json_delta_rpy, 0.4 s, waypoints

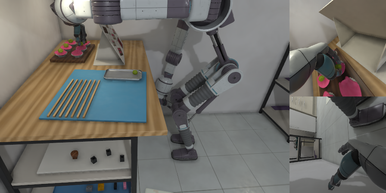R 6 -357 232, -80 -60 0, -47 62 -62, 119, tips 21 -14 152, 30 130 154, 6 130 155. L 796 5 912, -1 0 -100, 11 99 0, 16, tips 22 -41 153, 34 -77 154, 9 -77 154. Base. Camera 333 1229 1306, 2 -84 -54, -100 -5 3

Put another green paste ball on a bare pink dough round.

{"right": {"position": {"x": -0.2, "y": -0.2, "z": 0.2}, "thumb": {"thumb_x": -0.1, "thumb_y": 0.1, "thumb_z": 0.0}, "index": {"index_x": 0.0, "index_y": -0.1, "index_z": 0.0}, "middle": {"middle_x": 0.0, "middle_y": -0.1, "middle_z": 0.0}}, "left": {"position": {"x": 10.9, "y": -26.7, "z": -12.6}, "rotation": {"roll": -0.1, "pitch": -0.5, "yaw": -0.1}, "grip": 0.12, "thumb": {"thumb_x": -0.1, "thumb_y": -0.5, "thumb_z": 0.0}, "index": {"index_x": -0.1, "index_y": -0.2, "index_z": 0.3}, "middle": {"middle_x": 0.0, "middle_y": 0.1, "middle_z": 0.2}}, "base": {"forward": 0.1, "left": -0.1, "turn_left": 0.0}}
